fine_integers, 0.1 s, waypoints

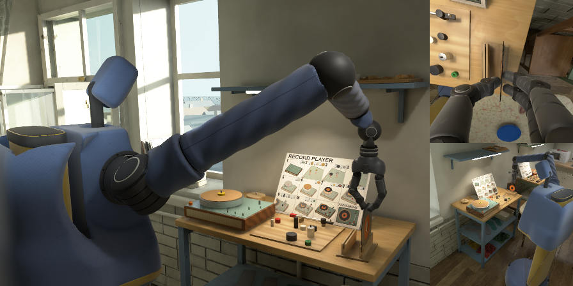R 838 -451 180, 0 0 -100, 33 -94 0, 3, tips 0 -13 177, 15 11 179, -15 14 178. Base. Camera -401 -1168 623, 61 78 -15, 78 -62 -3
83757,-45136,17967,-30965,-5227,34,261,0,-1255,17686,1517,1146,17855,-1517,1367,17801,0,0,0

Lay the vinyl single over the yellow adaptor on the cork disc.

83752,-45135,17970,-30961,-5227,35,0,0,-798,17687,1517,718,17854,-1517,867,17801,4,7,8
